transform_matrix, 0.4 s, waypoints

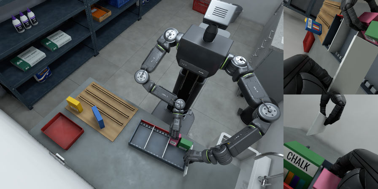R 480 117 82, 33 32 -89, 91 15 39, 32, tips 13 16 104, 17 61 106, 3 60 105, -10 59 102, -23 57 92. L 614 227 166, 34 2 -94, -2 100 1, 0, tips 13 -32 105, 18 -44 106, 3 -44 106, -10 -41 103, -23 -40 92. Base. Camera 968 83 1121, -50 -25 -83, -53 84 6
right matrix: -0.259 0.908 0.330 0.480 0.934 0.148 0.324 0.117 0.245 0.392 -0.886 0.082; gripper: 0.032; thumb: 0.013 0.016 0.104; index: 0.017 0.061 0.106; middle: 0.003 0.060 0.105; ring: -0.010 0.059 0.102; little: -0.023 0.057 0.092
left matrix: -0.939 -0.017 0.345 0.614 -0.013 1.000 0.015 0.227 -0.345 0.010 -0.939 0.166; gripper: 0.000; thumb: 0.013 -0.032 0.105; index: 0.018 -0.044 0.106; middle: 0.003 -0.044 0.106; ring: -0.010 -0.041 0.103; little: -0.023 -0.040 0.092
base: 0.000 0.000 0.000

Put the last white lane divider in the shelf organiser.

right matrix: -0.248 0.942 0.226 0.487 0.936 0.173 0.307 0.117 0.250 0.287 -0.925 0.086; gripper: 0.016; thumb: 0.014 0.033 0.101; index: 0.017 0.051 0.104; middle: 0.003 0.054 0.103; ring: -0.010 0.057 0.102; little: -0.023 0.055 0.092
left matrix: -0.939 -0.017 0.344 0.614 -0.013 1.000 0.015 0.227 -0.345 0.010 -0.939 0.166; thumb: 0.012 -0.044 0.101; index: 0.017 -0.035 0.102; middle: 0.004 -0.043 0.105; ring: -0.010 -0.039 0.102; little: -0.023 -0.041 0.092
